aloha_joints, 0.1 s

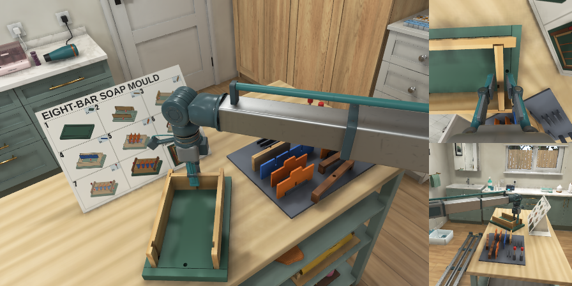R joints 54 90 246 226 0 -90 -18, 604 -750 68, 0 0 -100, -58 -81 0, 23. Torso joints 618. Base. Camera 810 -191 657, -35 -70 -63, -85 52 -10
[0.935, 1.579, 0.246, 0.226, 0.003, -1.575, -0.316, 0.24, 0.618, 0.000, 0.000, 0.000]

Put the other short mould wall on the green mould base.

[0.936, 1.601, 0.245, 0.225, 0.003, -1.596, -0.317, 0.24, 0.618, 0.000, 0.000, 0.000]
